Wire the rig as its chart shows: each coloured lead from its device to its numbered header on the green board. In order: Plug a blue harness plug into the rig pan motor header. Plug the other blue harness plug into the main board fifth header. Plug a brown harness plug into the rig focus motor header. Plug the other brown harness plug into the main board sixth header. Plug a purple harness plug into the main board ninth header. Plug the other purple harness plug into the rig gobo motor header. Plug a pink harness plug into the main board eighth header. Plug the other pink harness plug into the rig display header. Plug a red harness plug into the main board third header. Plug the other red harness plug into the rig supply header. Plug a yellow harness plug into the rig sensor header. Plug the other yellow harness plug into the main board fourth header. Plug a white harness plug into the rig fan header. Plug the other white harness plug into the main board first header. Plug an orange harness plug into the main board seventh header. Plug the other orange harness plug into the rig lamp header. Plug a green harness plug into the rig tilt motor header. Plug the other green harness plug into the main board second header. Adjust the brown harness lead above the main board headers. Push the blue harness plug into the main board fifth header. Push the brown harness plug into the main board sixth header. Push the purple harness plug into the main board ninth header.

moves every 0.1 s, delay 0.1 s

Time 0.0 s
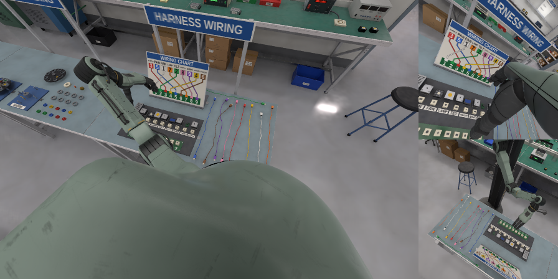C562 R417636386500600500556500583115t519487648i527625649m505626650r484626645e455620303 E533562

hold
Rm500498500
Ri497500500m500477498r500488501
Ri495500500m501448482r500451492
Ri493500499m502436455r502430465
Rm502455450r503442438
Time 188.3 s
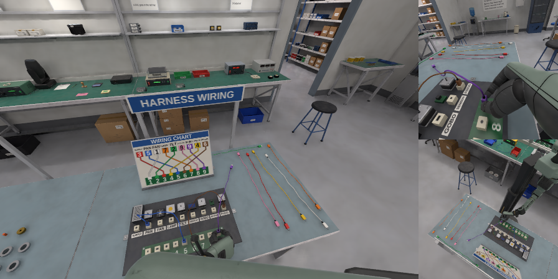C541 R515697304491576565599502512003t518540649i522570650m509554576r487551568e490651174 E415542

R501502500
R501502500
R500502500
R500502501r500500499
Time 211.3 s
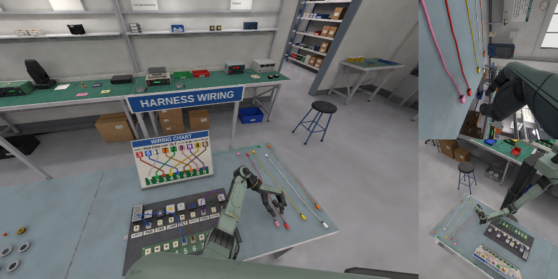C541 R590691325526557422596492526011t519535648i520578650m508552590r487548580e512650279 E415542

R500515500
hold
R500500500
hold
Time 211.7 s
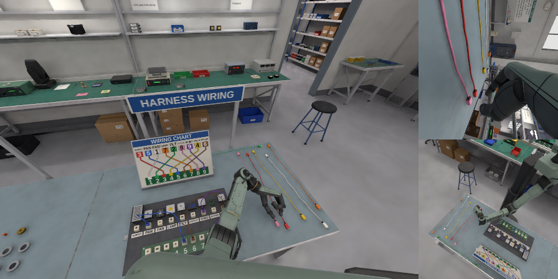C541 R591696325525556421596493526011t519535648i520578650m508552590r487548580e514647282 E415542

hold
R502506496499500500500
R504514489498500499500
R504519487498501499500
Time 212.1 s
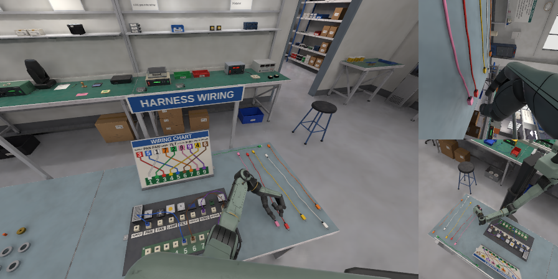C541 R592698323525555421596493526011t519535648i520578650m508552590r487548580e514648281 E415542

R503521489498501500500
R502520493
R501516497
R500508500500500500500
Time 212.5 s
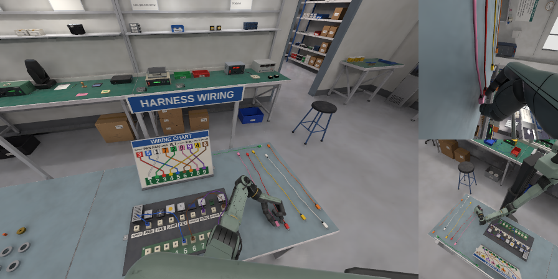C541 R593706319525553419597493525011t519535648i520578650m508552590r487548580e515648281 E415542

hold
R500501500
hold
Ri500499500
Rt501503500i500495500
Rt501504500i501494500
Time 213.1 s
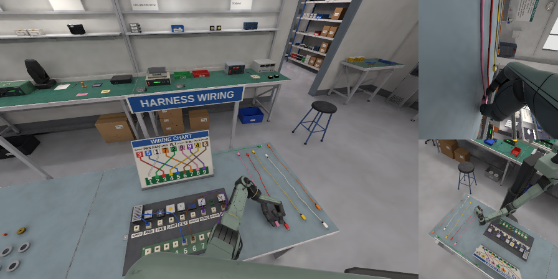C541 R593708319525553419597493525011t518535648i521577650m508552590r487548580e515647282 E415542

Rt501504500i501494500
Rt502505500i501494500
Rt501505500i500494500
Rt501501500i500498500
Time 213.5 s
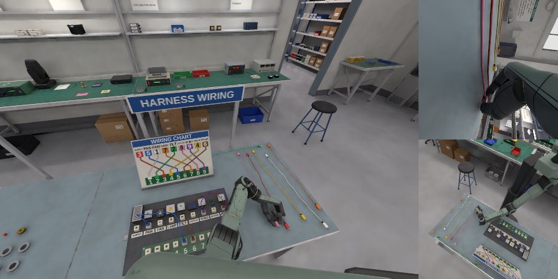C541 R593708319525553419597493525004t518538649i521571651m508552590r487548580e515647282 E415542

Rt502507498i501493497m500500498r500500499
Rt502512496i502487495m500499496r500500496
Rt502511497i502490496
Rt502507498i501494498m500500496r500500496
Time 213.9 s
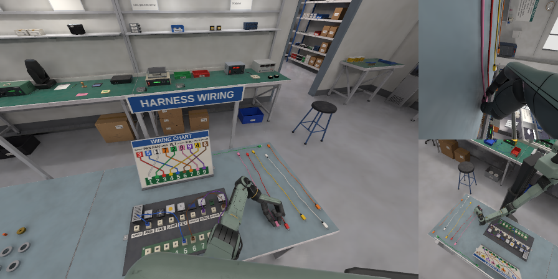C541 R593708319525553419597493525002t518539648i522569650m508552587r487549577e515647282 E415542

Rm500500496r500500497
Rm500500496r500500497
Rm500500496r500501497
Rm500500496r500501497
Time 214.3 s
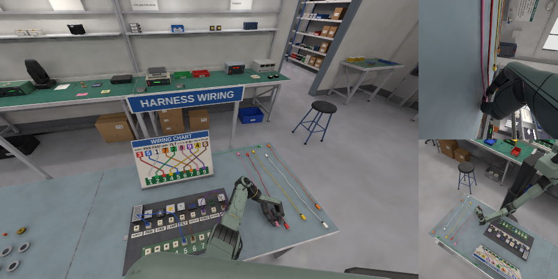C541 R593708319525553419597493525003t518539648i522569650m508552582r487549573e515647282 E415542

Rr500501497
Rm500501498
Rm500501498r500501498
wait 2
R500489500
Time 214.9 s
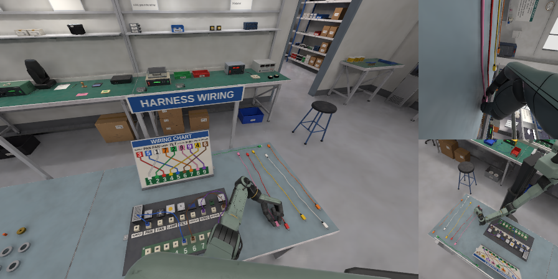C541 R593708319525553419597493525003t518539648i522569650m509553578r487551569e515647282 E415542

R499479500502500499500
R498475499506500497500
R496475497510500496500t501509498i501492498m500501499r500501499
R495474496513500495500t501510497i501490497
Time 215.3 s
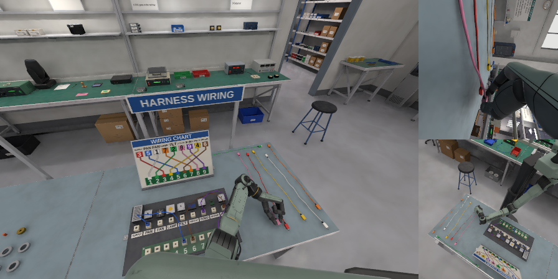C541 R592701319526556422596490525003t519539648i522569650m509553577r487551569e513650277 E415542

R493475495516500494500t501512497i502488496
R492476494517500494500t502513496i502487495
R489476493518500494500t502515496i502485495m500500499
R486477493519500494500
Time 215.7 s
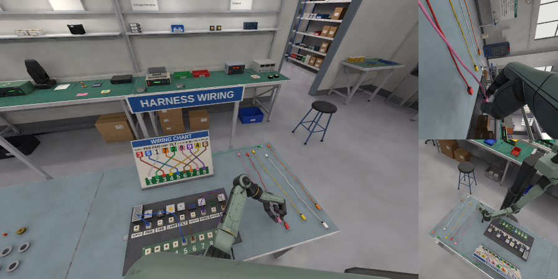C541 R590690318531571437595477522003t518539648i522569650m509554576r487552568e507657266 E415542

R484477492521500495500
R482476490522500495500
R480477489522500496500
R483481490518499497500
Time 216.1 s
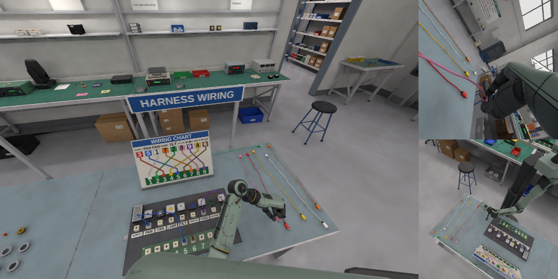C541 R583680316538585463592464513003t518540648i522569650m509554576r487552568e500663252 E415542

R488486493513499498500
R494493497507500499500
hold
Rt502510497i502490496
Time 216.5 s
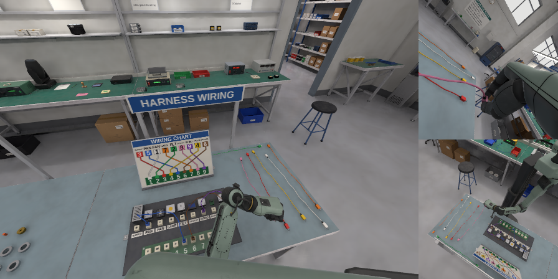C541 R578674314541589482591459506003t518540648i522569650m509554576r487552568e496665243 E415542

Rt502506498i501494498
hold
Rm500500501
hold
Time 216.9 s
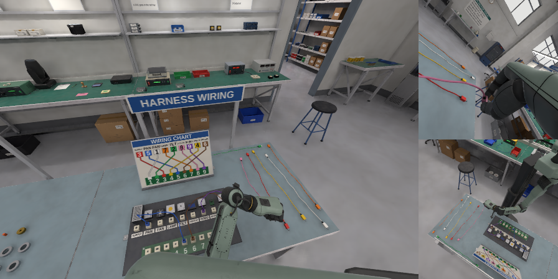C541 R578674314541589482591459505004t519539648i522569650m509554576r487552568e496665243 E415542

B501500500
B508500500
B521500500
R497499500500500500500 B534500500
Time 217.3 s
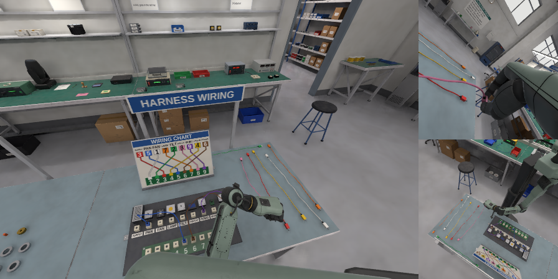C541 R577674314541589481591459505004t519539648i522569650m509554576r487552568e495665243 E415542

B542500499
B543500499
B537500499
B526500500
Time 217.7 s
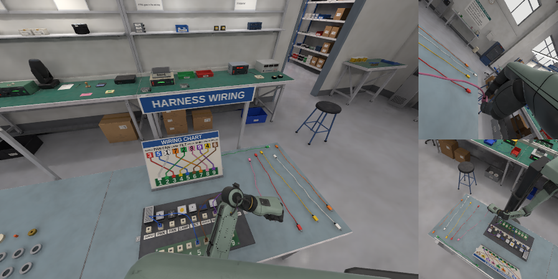C541 R578674314541589481591459505004t519539648i522569650m509554576r487552568e497665243 E415542

hold
hold
hold
hold
